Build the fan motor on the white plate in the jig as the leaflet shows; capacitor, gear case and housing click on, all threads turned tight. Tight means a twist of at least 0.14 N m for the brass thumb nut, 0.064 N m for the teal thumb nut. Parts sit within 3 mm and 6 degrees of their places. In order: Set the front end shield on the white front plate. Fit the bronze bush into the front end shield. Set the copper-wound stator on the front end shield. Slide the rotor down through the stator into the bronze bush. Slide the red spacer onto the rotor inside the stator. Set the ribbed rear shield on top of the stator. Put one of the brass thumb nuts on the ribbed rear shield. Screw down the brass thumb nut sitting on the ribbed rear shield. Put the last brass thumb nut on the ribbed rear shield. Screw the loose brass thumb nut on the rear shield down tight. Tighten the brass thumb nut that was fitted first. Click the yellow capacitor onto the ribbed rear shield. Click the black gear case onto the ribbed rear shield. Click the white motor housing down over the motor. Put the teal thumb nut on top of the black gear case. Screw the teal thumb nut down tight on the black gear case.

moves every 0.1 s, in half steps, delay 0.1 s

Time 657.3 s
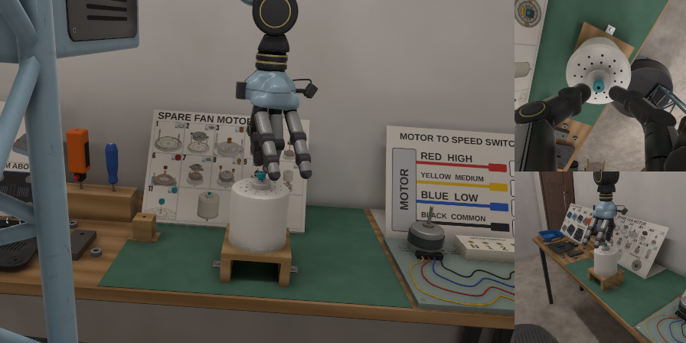C519 R511566462500600500519500402024t500475676i530625657m500522678r470625657e429415455

R499502498502582499500e479520506
R500502500500582500500
R500500503500582500500
R498498501500582500500
R499500498500582500500
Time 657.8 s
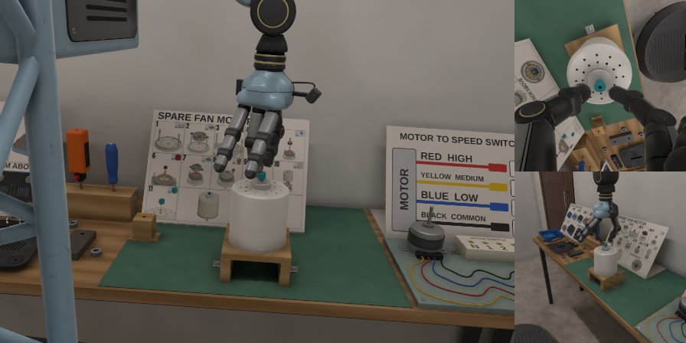C519 R510566462500600500445500416024t500475676i530625657m500522678r470625657e425419456

R500500500499582498500
R501500502499564498500
R500500500500532500500
hold
hold
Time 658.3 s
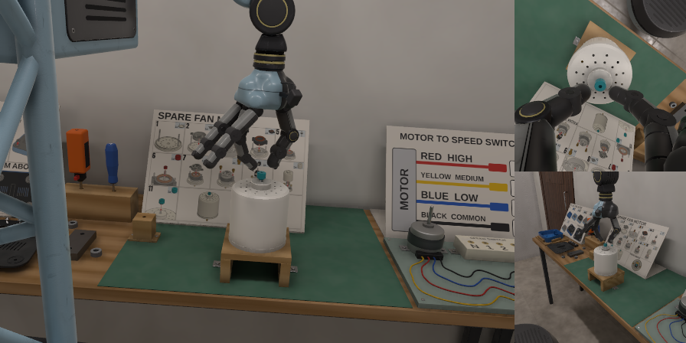C519 R510566462500600500411500455024t500475676i530625657m500522678r470625657e423421457

hold
R498500501
hold
hold
hold
R499504498t500503500m500497500
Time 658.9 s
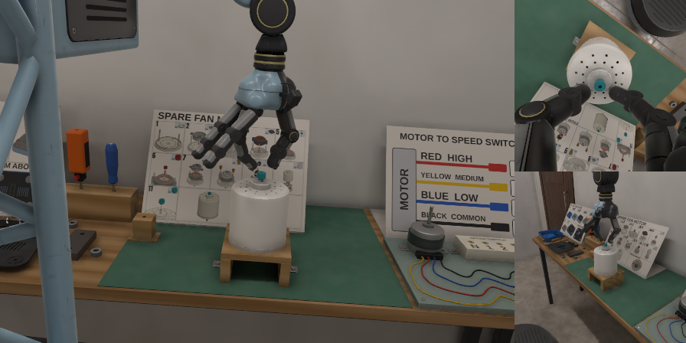C519 R510566462500600500411500455024t500475676i530625657m500522678r470625657e423421457

R498506497t500505500m500496500
R499506498
Rt500505500m500496500
Rt500505500m500496500
Rt500505500m500496500
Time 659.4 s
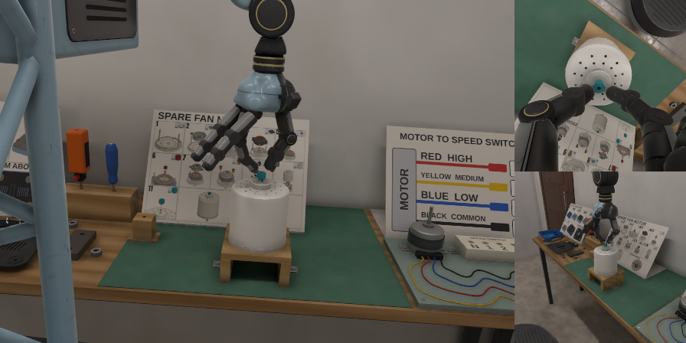C519 R510567461500600500411500455012t500481676i530625657m500517678r470625657e423422457

Rt500505500m500496500
Rt500505500m500496500
Rt500505500m500496500
Rt500505500m500496500
Rt500504500m500496500
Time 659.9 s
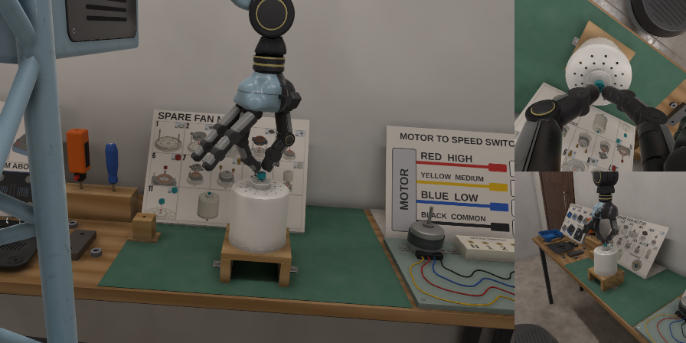C519 R510567461500600500411500455001t500487676i530625657m500512678r470625657e423422457

R500502500t500503500m500496500
R500504500t500507497i500498502m500490496r500499501
R502506499t500511495i500493506m500484492r500493506
R502506499t500505498i500493506m500493497r500492507
R500508500t500507497i500492506m500489495r500492507
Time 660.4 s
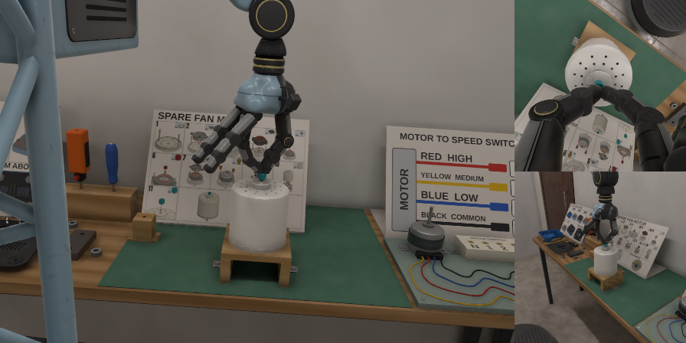C519 R510568461500600500411500455000t500490676i530620661m500509678r470620661e424422457

Rt500518491i500492506m500473485r500494505
R499506498t500527484i500492506m500459473r500495504
Rt500528484i500492505m500458472r500495504
R499506498500500500500i500492505r500495503
Ri500492505r500496503
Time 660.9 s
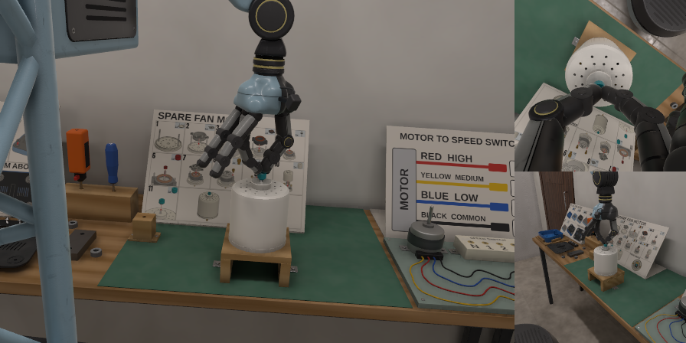C519 R510568461500600500411500455000t500491675i530608669m500509678r470611668e424422457

Ri500492505r500497502
Ri500492504r500495503
Rr500498501
R502508499i500496502r500498501
R502510499i500496501r500497502
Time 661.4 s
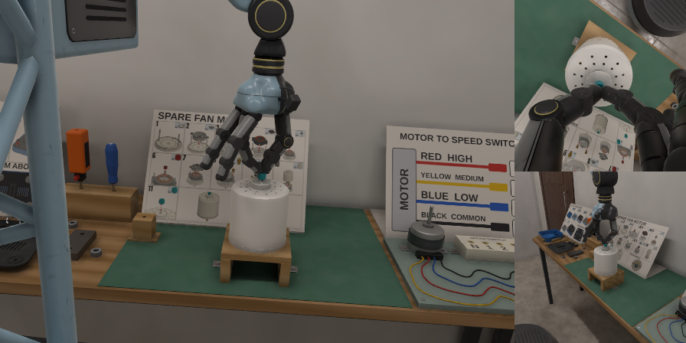C519 R510568461500600500411500455000t500491675i530598675m500509678r470606671e424422457

R500512500
hold
hold
Rr500500499
Rr500501499
R500512500r500499500
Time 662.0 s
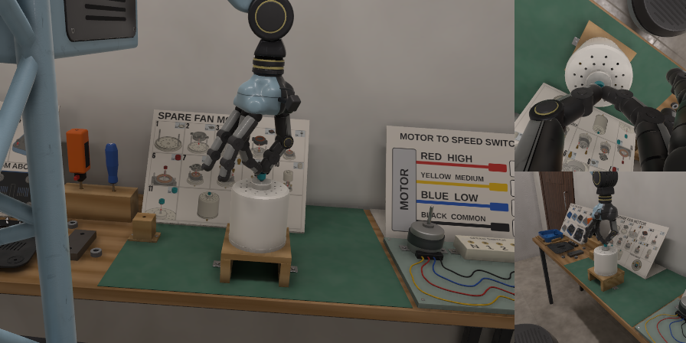C519 R510569461500600500411500455000t500491675i530594676m500509678r470602673e424423457

Rr500496502
hold
Rr500496502
Rr500497501
R501500502r500497501
R500500500r500497501
hold
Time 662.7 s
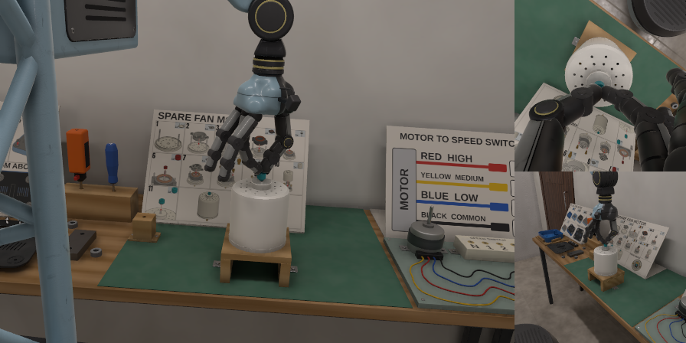C519 R510569462500600500411500455000t500491675i530594676m500509678r470597676e424422457

R499494498r500498501
R500492500
R502494499
hold
R500498500
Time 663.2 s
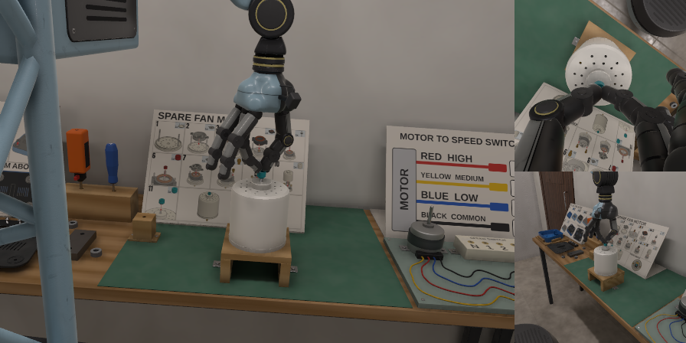C519 R510567461500600500411500455000t500491675i530594676m500509678r470594677e424422457

hold
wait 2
Rt500524486i500503499m500462476r500503498
Rt500508494i500515493m500481489r500515492
Rt500490499i500524486m500506498r500522487
Rt500483500i500521487m500515500r500525484
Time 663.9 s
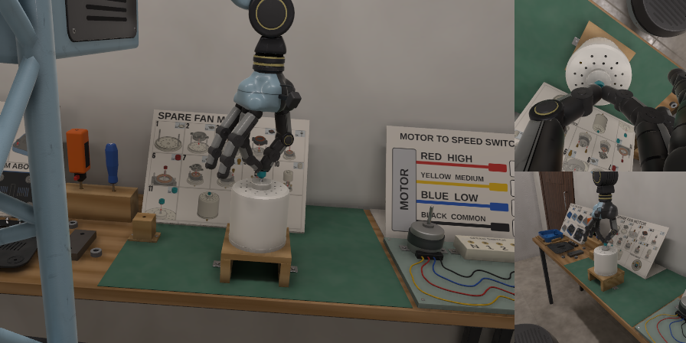C519 R510567461500600500411500455000t500490675i530603672m500508677r470603672e423421457

Ri500515489r500517487
Rt500489502i500510492
Rt500495501r500503497
Rr500503497
Rr500503497
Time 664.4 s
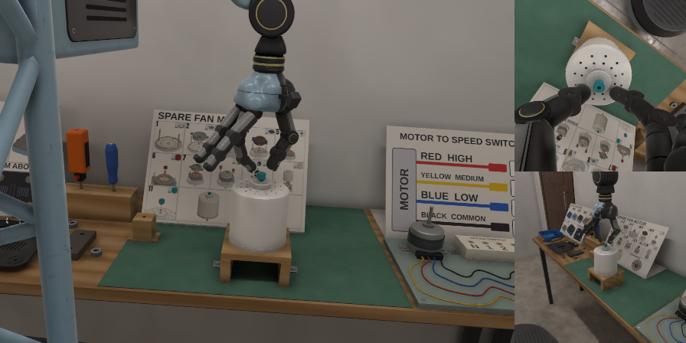C519 R510567461500600500411500455026t500474676i530625657m500524678r470620662e424421457

Rr500503497
Rr500503497
Rr500503497
Rr500506494
Rr500507494
R500506500
R500514500r500504497
R500516500r500503497
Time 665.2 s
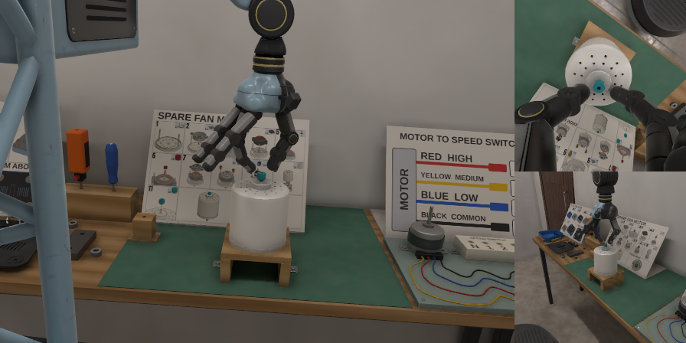C519 R510569461500600500411500455027t500474676i530625657m500524678r470623658e424422457

R502510499
hold
hold
hold
R500506500498500501500
R500514500498500504500
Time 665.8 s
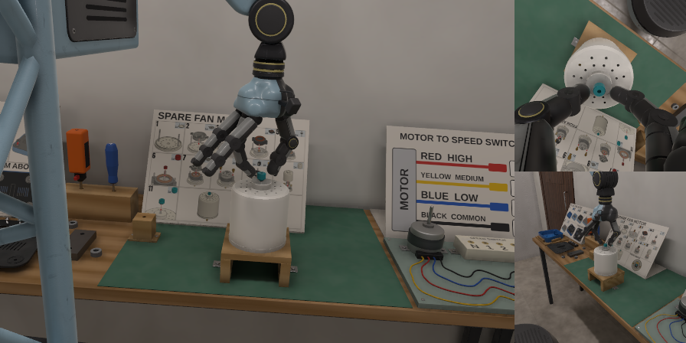C519 R510570461500600500411500455027t500474676i530625657m500524678r470625657e425424458

hold
R501504502
hold
hold
hold
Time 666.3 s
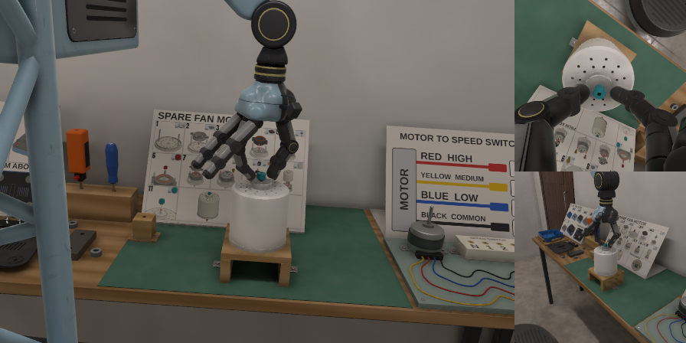C519 R510572461498600499411498455027t500474676i530625657m500524678r470625656e426425458

Rt500502500m500499500
Rt500505500m500496500
hold
Rt500505500m500496500
Rt500505500m500496500
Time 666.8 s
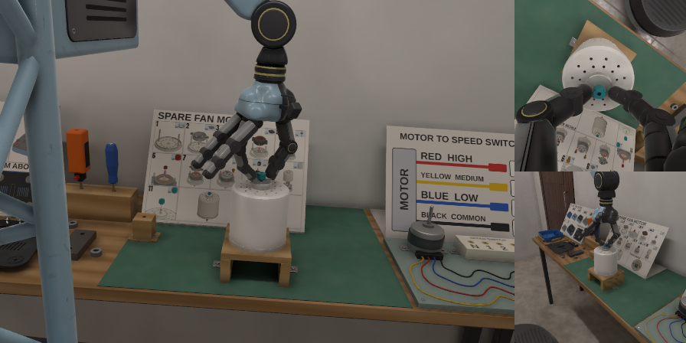C519 R510572462498600499411498455019t500478676i530625657m500520678r470625656e426425458

Rt500502500m500496500
Rt500499500m500496501
Rm500499500
Rt500504499i500498502m500497499r500497503
Ri500494505r500493506
Rt500505499i500493506
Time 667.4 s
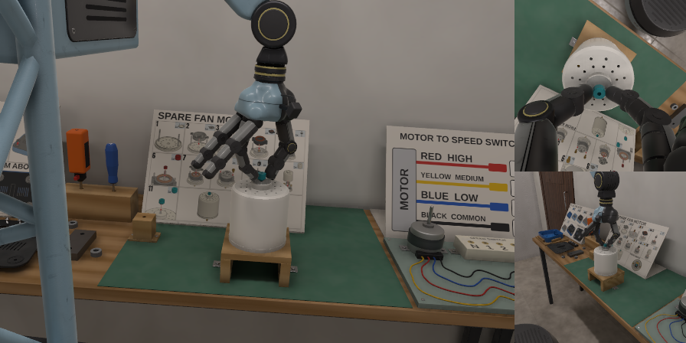C519 R510572462498600499411498455014t500479676i530623659m500517678r470623659e426425458

Ri500494505
Ri500494504r500496503
Rr500495504
Ri500497502
hold
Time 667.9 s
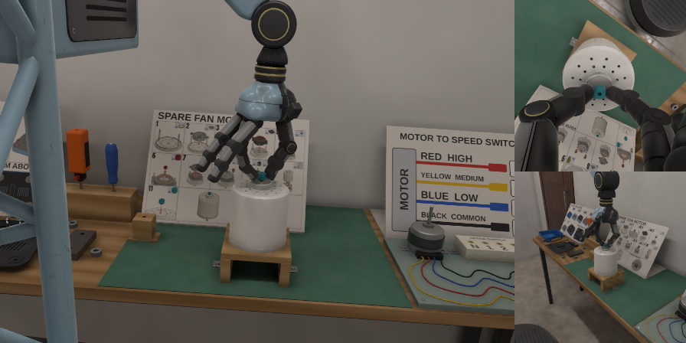C519 R510572462498600499411498455014t500480676i530614665m500517678r470615665e426425458

hold
Ri500498501m500496499
Ri500498502r500499500
Ri500498502
Rr500498501
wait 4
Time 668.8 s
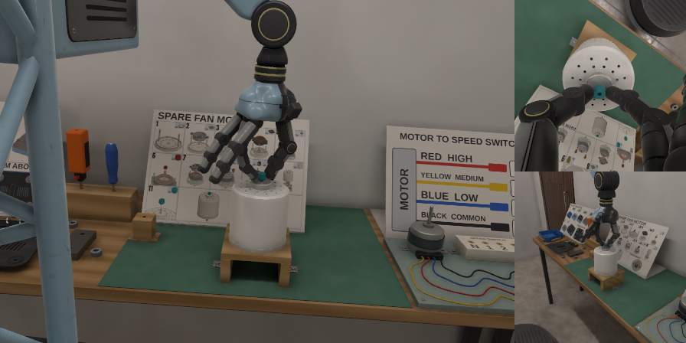C519 R510572462498600499411498455014t500480676i530611668m500517678r470611667e426425458

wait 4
R500500500500506500500
R500500500500520500500
R500500500500528500500
R499500498499530498500
R499500498497532500500
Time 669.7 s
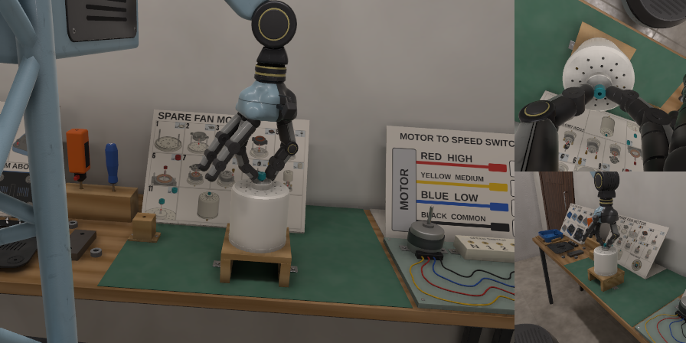C519 R510572462498600499404498471014t500480676i530611668m500517678r470611667e425425458

R500500500498532501500
R500500500500532500500
R500500500500532500500
R500500500499530498500
R502500499499530498500
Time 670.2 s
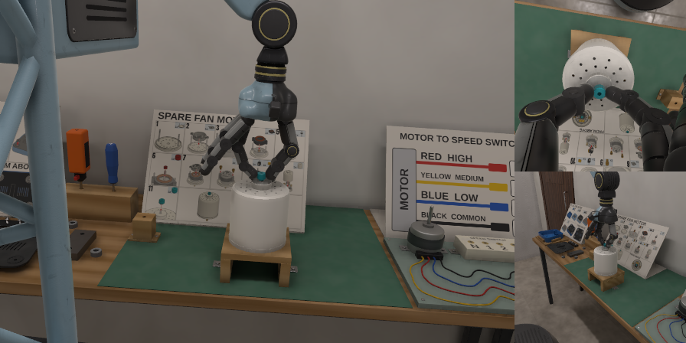C519 R510572462498600499400498500014t500480676i530611668m500517678r470611667e425426459

R502500499500532500500
R500500500500532500500
R500500500499530498500
R500500500499530498500
R500500500500532500500
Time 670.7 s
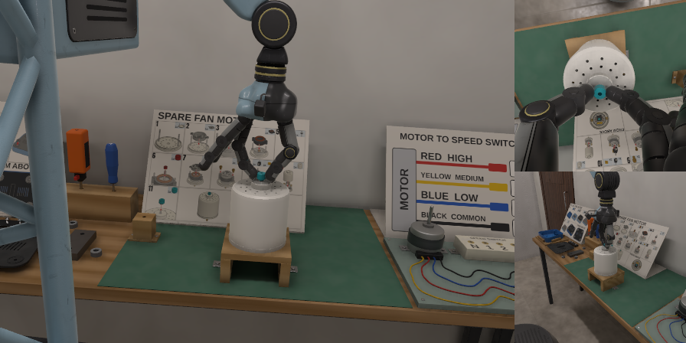C519 R510572462498600499404499528014t500480676i530611668m500517678r470611667e424427459

R500500500500532500500
R500500500500530500500
R500500500500530500500
R500500500500524500500
R500500500500512500500
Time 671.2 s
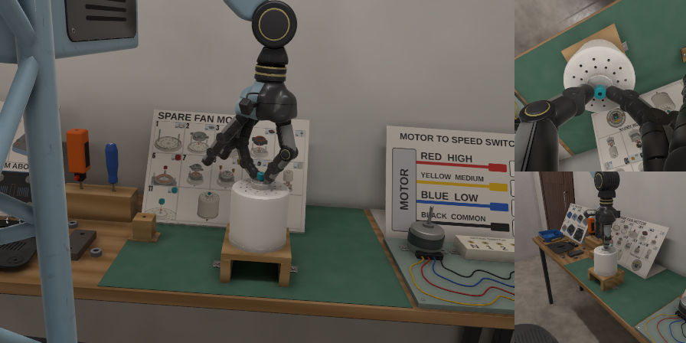C519 R510572462498600499415498553014t500480676i530611668m500517678r470611667e424428459

hold
hold
R500500500499516498500
R500500500499544498500
R500500500499564498500
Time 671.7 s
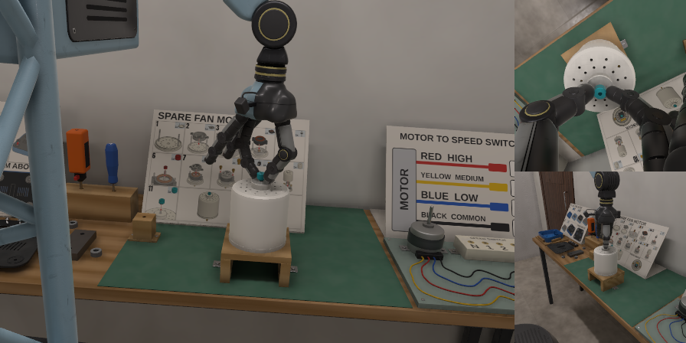C519 R510572462498600499425499566014t500480676i530611668m500517678r470611667e423428459

R502500499497572500500
R502500499497572500500
R502500499499572498500
R502500499499572498500
R500500500499572498500
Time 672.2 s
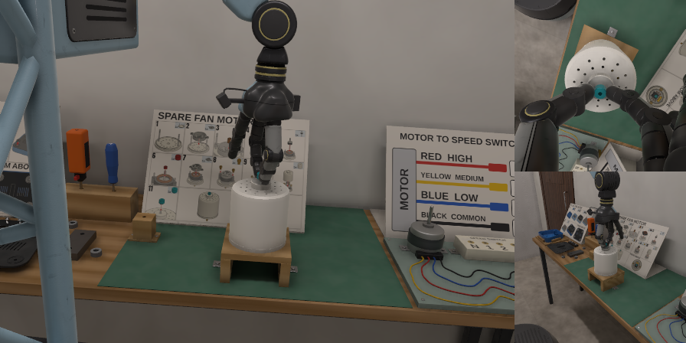C519 R510572462498600499481501598014t500480676i530611668m500517678r470611667e422430459

R500500500499572498500
R502500499499572498500
R502500499499572498500
R502500499499572498500
R500500500499564498500
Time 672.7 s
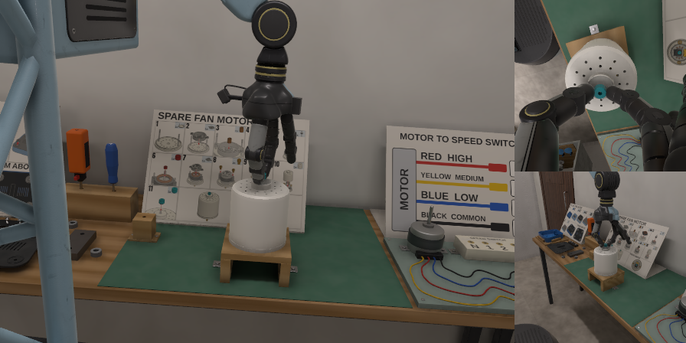C519 R510572462498600499546502589014t500480676i530611668m500517678r470611667e421431459

R500500500500540500500
hold
hold
Ri500501499m500496498r500499501e526470495
Rt500502499m500498499e537458492
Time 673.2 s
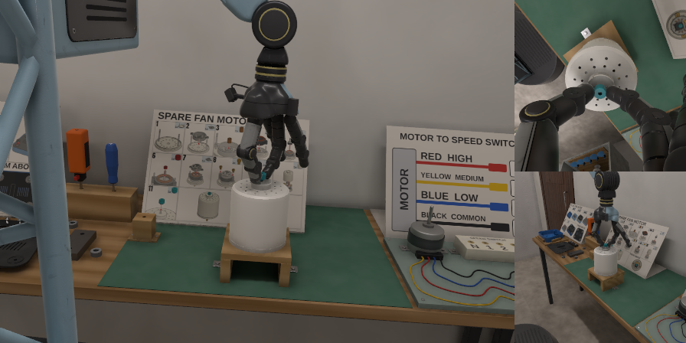C519 R510572462498600499561502579014t500480676i530611668m500517678r470611667e423429459

Rt500499500i500500501m500500501r500500499
Rm500501500r500500499
Rt500499500m500501500r500501499
Rt500499500m500501500
Rt500498500m500502500
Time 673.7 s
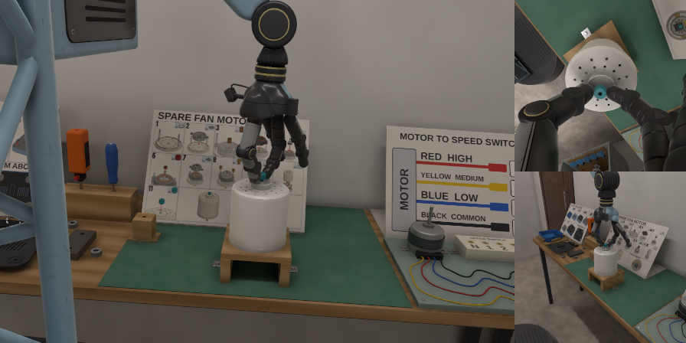C519 R510572462498600499561502579017t500479676i530611668m500519678r470611667e425426459

Rt500497500m500503500
Rt500498500i500503498r500503498
Ri500508494m500501500r500508495
Ri500510492r500509493
Rt500500499i500509492r500508494
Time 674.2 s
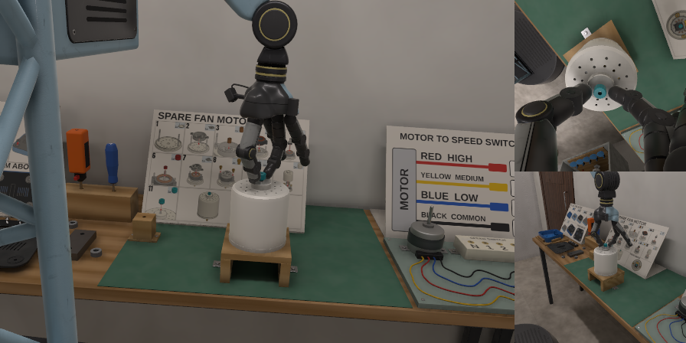C519 R510572462498600499561502579022t500476677i530617663m500521679r470620661e425426459

Ri500506494r500504496
Ri500504496
Rr500505496
hold
Rt500497500m500503499
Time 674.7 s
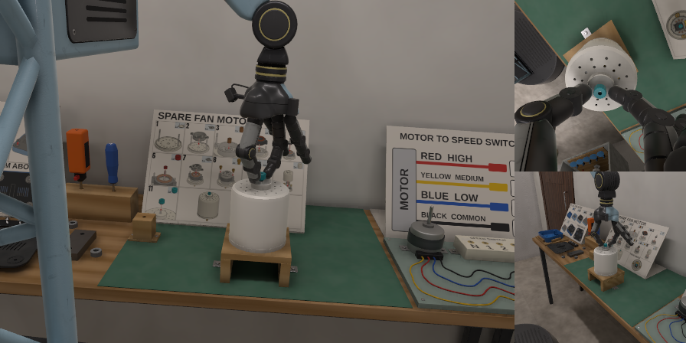C519 R510572462498600499561502579022t500476676i530624657m500521679r470623658e425426459

Ri500501500
hold
Rm500501500
R500500500500480500500e515480496
R500500500502446499500
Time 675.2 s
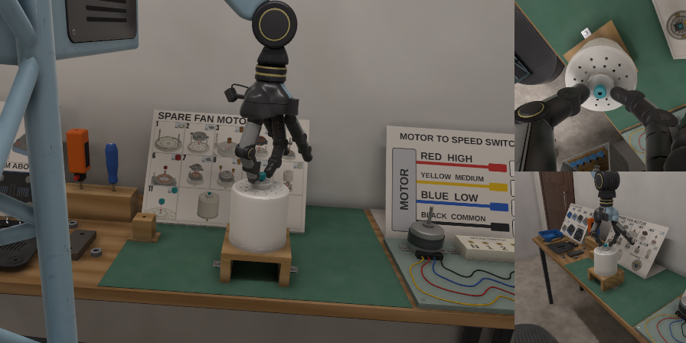C519 R510572462498600499557502582027t500474676i530625657m500524678r470625657e427425458

R498500501502424499500
R497500500502418499500
R498500501500418500500
R500498500500416500500
R500500500500416500500
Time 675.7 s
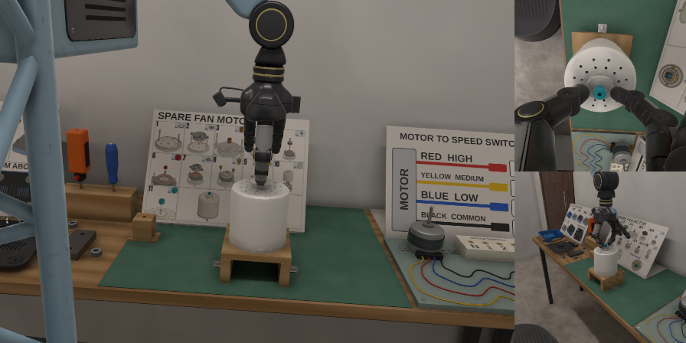C519 R510572462500600500487500599027t500474676i530625657m500524678r470625657e430420457

R500500500500416500500
R500500500500416500500
R500498500501416502500
R499500498500416503500
R500500500498416501500
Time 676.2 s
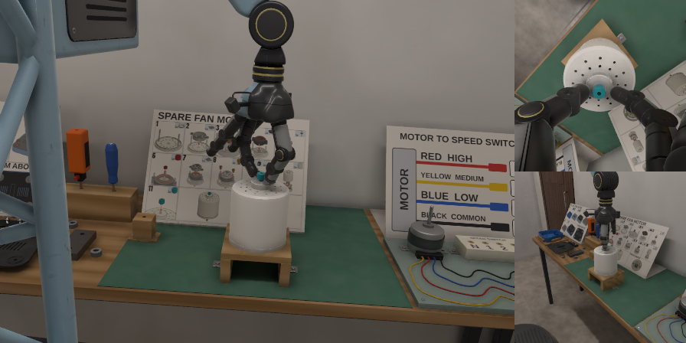C519 R510572462499600500421500561027t500474676i530625657m500524678r470625657e435416456

R500500500500416500500
R500500500501416502500
R502500499501416502500
R500500500500416500500
R499498498500416500500
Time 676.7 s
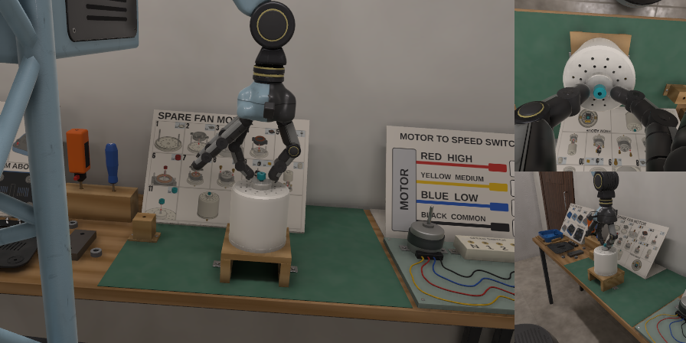C519 R510572462500600500401500488027t500474676i530625657m500524678r470625657e441411454

R497498500501414502500
R502500499500414503500
R502502499498414501500
R498500501500412500500
R500498500501410502500
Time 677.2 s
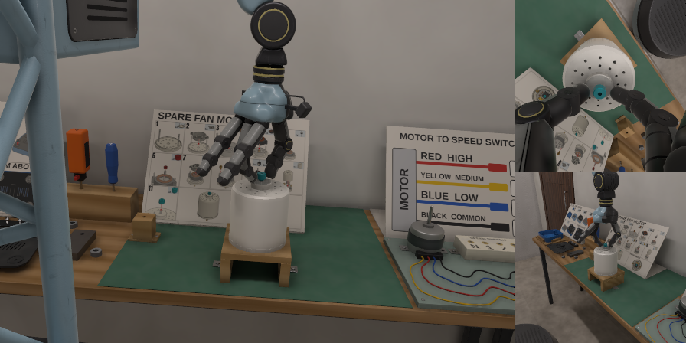C519 R510572462500600499440499420027t500474676i530625657m500524678r470625657e448406451

R502498499501410502500
R500500500501410502500
R499500498501408502500
R499500498498404501500
R500500500498400501500
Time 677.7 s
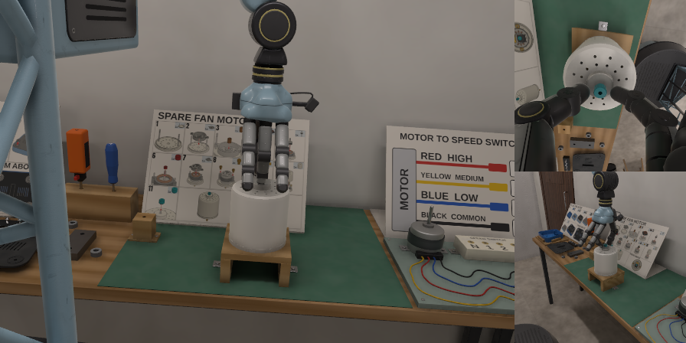C519 R510572462500600500512500401027t500474676i530625657m500524678r470625657e457401447

R498500501501408502500
R501498502501444502500
R502498499
R499500498500498500500
hold
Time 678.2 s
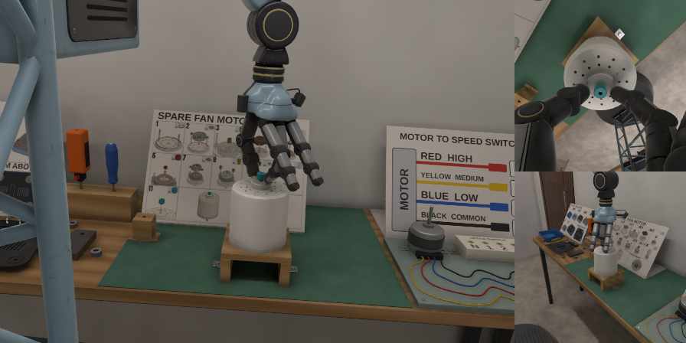C519 R510572462500600500561500421027t500474676i530625657m500524678r470625657e466398443

R502500499
hold
hold
R501500502
R504498499501500502500
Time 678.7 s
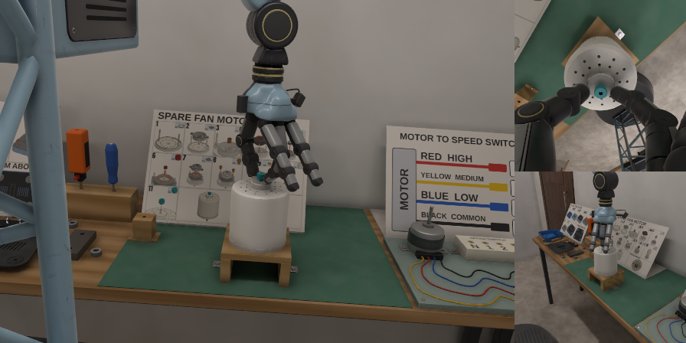C519 R510572462500600500561500421027t500474676i530625657m500524678r470625657e466398443

hold
hold
hold
hold
hold
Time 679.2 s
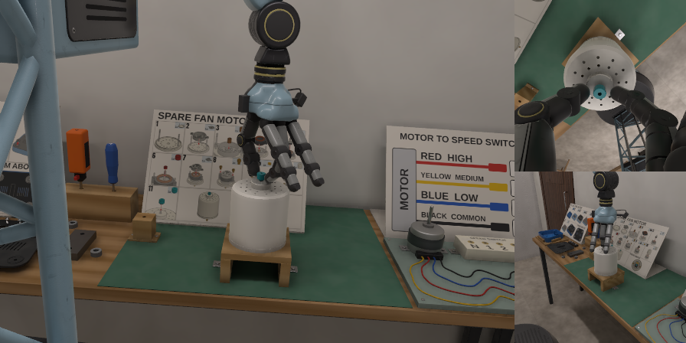C519 R510572462499600500561500421027t500474676i530625657m500524678r470625657e467397443

hold
Rt500503500m500497500
Rt500505500m500496500
Rm500496500
Rt500505500m500496500
Rt500505500m500496500
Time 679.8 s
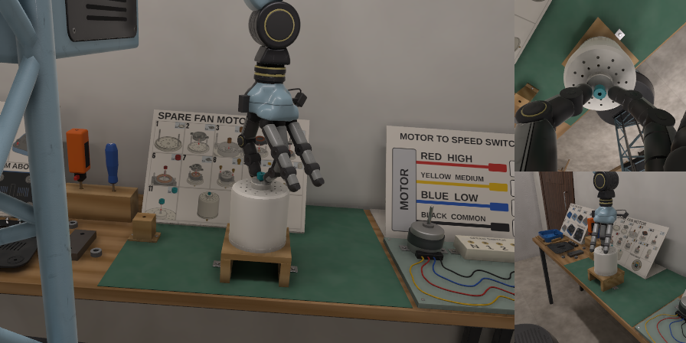C519 R511572462499600500561500421018t500478676i530625657m500520678r470625657e467397443

Rm500496500
Rt500499500m500496500
Rt500502499i500499501m500497499r500498502
R500500500t500503499i500496503m500496499r500494505
Rt500505499i500495505m500496498r500493506
Ri500495504r500494505
Ri500493505r500494505
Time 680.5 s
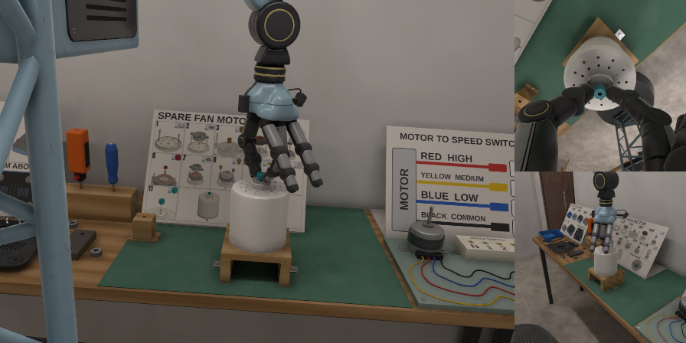C519 R510572462499600500561500421014t500480676i530620661m500518678r470620661e467397443

Ri500494505r500495504
Ri500494505
hold
Ri500499500
Ri500503498
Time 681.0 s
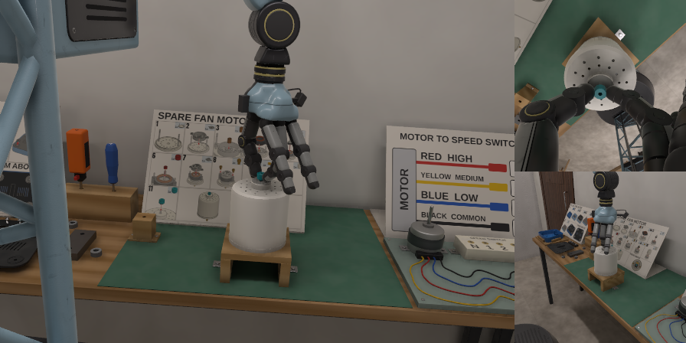C519 R510572462499600500561501421014t500480676i530612667m500518678r470614666e467397443

Ri500502498
Ri500499500
Ri500501499
hold
hold
R500500500500504500500
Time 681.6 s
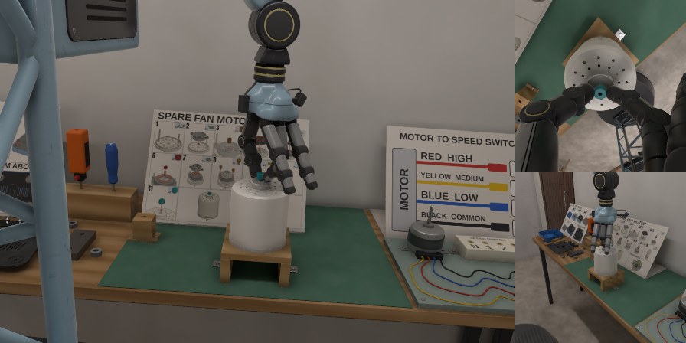C519 R510572462499600500561501421014t500480676i530612667m500518678r470614666e467397443

R500500500500514500500
R502500499500526500500
R502500499500532500500
R500500500500532500500
R500500500499530498500
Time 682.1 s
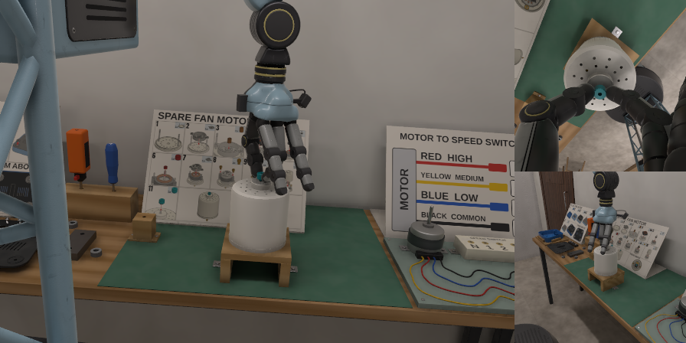C519 R511572462499600500545501411014t500480676i530613666m500518678r470614666e464398444

R500500500499530498500
R500500500500532500500
R502500499500532500500
R502500499500530500500
R500500500500530500500
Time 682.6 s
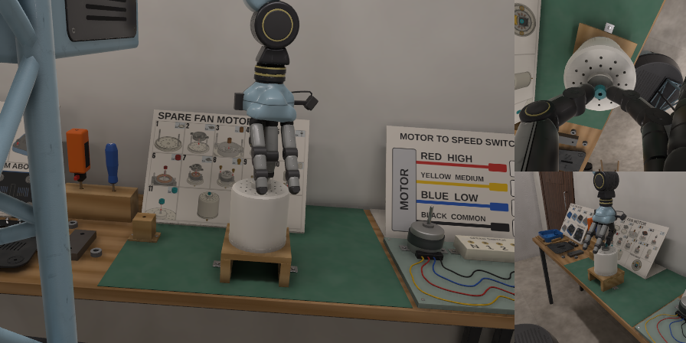C519 R511572462499600500518500402014t500480676i530613666m500518678r470614666e460400446

R500500500499532498500
R500500500499532498500
R500500500500530500500
R500498500500530500500
R501500502500532500500
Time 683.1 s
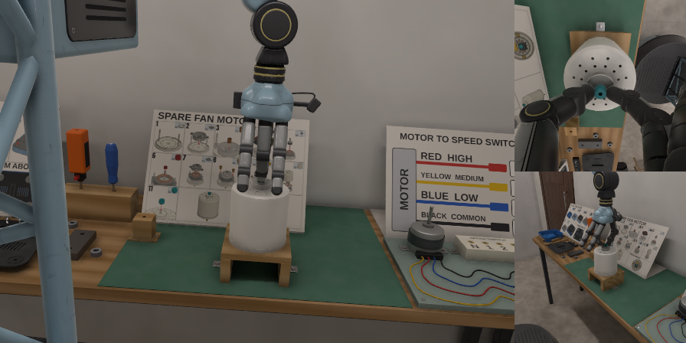C519 R510572462499600500489500401014t500480676i530613666m500518678r470614666e455402448

R500500500500532500500
R500500500500532500500
R500500500500528500500
R500500500499516498500
hold
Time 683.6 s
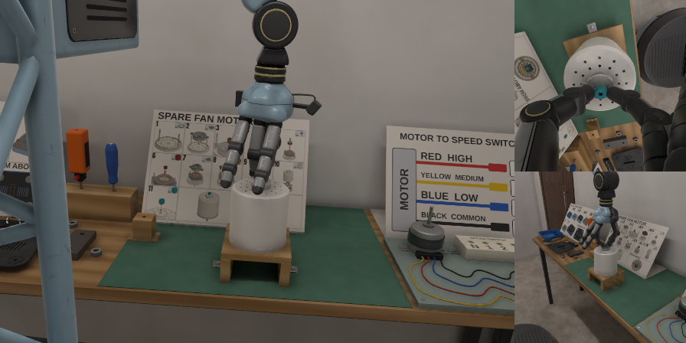C519 R510572462499600500462500407014t500481676i530613666m500518678r470614666e452404450

R500500500500500500500
hold
R500498500500506500500
R500498500500534500500
R500500500500560500500
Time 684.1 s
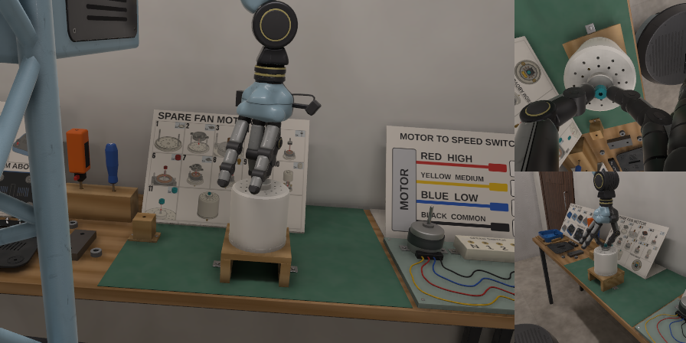C519 R510572462499600500458500409014t500481676i530613666m500518678r470614666e450405450

R500500500500572500500
R501500502499574498500
R501500502499574498500
R500500500499572498500
R500500500500572500500
